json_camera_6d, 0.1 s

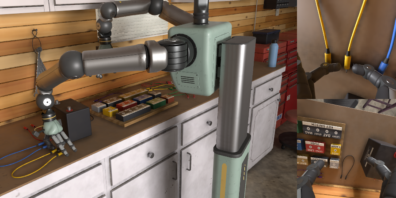R -207 -132 1498, 2 94 33, -51 30 -81, 93, tips 0 -59 145, 23 103 129, 0 52 147, -23 103 129. L -413 230 1330, 12 96 27, -82 -6 57, 20, tips 0 20 128, 23 -101 131, 0 -18 130, -23 -101 131. Base. Camera 658, -2 -94 -33
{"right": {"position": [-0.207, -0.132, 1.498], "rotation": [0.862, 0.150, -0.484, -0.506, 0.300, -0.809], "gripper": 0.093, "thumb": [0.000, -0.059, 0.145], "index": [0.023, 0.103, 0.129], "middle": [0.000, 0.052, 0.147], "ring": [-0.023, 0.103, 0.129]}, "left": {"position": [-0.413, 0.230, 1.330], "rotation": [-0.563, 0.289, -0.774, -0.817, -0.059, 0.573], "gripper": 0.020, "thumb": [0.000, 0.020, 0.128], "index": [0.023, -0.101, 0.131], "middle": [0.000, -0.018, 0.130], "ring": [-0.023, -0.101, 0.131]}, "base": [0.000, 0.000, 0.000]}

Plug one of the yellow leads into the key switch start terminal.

{"right": {"position": [-0.207, -0.132, 1.498], "rotation": [0.862, 0.150, -0.484, -0.506, 0.301, -0.809], "gripper": 0.078, "thumb": [0.000, -0.052, 0.145], "index": [0.023, 0.103, 0.129], "middle": [0.000, 0.041, 0.147], "ring": [-0.023, 0.103, 0.129]}, "left": {"position": [-0.412, 0.235, 1.331], "rotation": [-0.564, 0.288, -0.774, -0.818, -0.061, 0.573], "gripper": 0.015, "thumb": [0.000, 0.017, 0.128], "index": [0.023, -0.101, 0.130], "middle": [0.000, -0.014, 0.129], "ring": [-0.023, -0.101, 0.130]}, "base": [0.000, 0.000, 0.000]}
